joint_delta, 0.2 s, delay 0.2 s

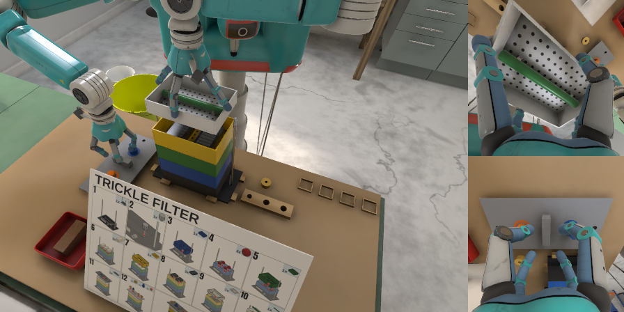R joints 54 75 -77 124 71 -70 -49, 339 -321 92, 0 0 -100, -39 92 0, 53, tips 0 -33 123, 34 0 123, 0 33 123, -34 0 123. L joints 104 12 -73 83 -80 90 65, 358 -94 311, 1 0 -100, 88 -47 1, 114, tips 0 64 124, 92 0 112, 0 -64 124, -90 0 113. Torso joints 481. Base. Camera 860 -15 702, -65 3 -76, -1 100 5

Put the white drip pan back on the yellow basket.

R500500500500500500500501t500500500i500500500m500499500r500500500 L476493477510476475505485t500467500i493500505m500551494r505500504 B500500500
